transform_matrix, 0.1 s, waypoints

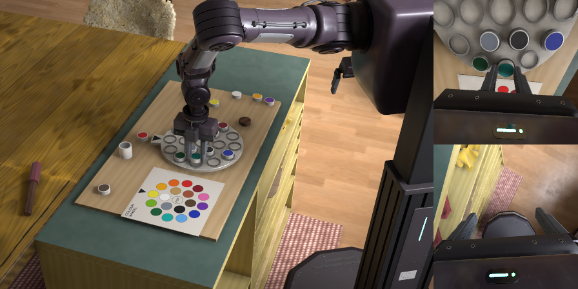R 376 -24 87, 27 1 -96, 1 -100 -1, 110. L 166 505 55, 0 0 -100, -47 -88 0, 30. Base. Camera -1139 719 1100, 78 -16 -61, -19 -98 2
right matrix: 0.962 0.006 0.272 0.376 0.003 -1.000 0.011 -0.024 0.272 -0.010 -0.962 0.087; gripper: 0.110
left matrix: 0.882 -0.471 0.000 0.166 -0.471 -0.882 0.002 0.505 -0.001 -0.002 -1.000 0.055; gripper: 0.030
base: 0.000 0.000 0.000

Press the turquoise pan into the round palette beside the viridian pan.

right matrix: 0.966 0.007 0.259 0.375 0.005 -1.000 0.007 -0.024 0.259 -0.006 -0.966 0.087
left matrix: 0.880 -0.476 -0.003 0.163 -0.476 -0.880 0.001 0.506 -0.003 0.001 -1.000 0.049; gripper: 0.020
